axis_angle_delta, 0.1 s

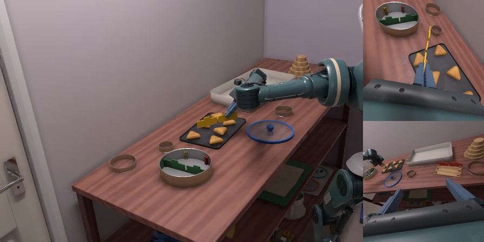R 444 -132 269, 32 83 -45, 91 -40 -9, 110. L 213 588 125, -28 68 -68, 92 39 0, 2. Base. Camera -1321 725 864, 90 4 -44, 1 -100 -7

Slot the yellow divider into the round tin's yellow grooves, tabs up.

right position: 0.0 0.0 0.0
left position: -3.1 2.8 0.1; rotation: 0.00 0.00 1.00 9.7; gripper: 0.3
base: 0.0 0.0 0.0
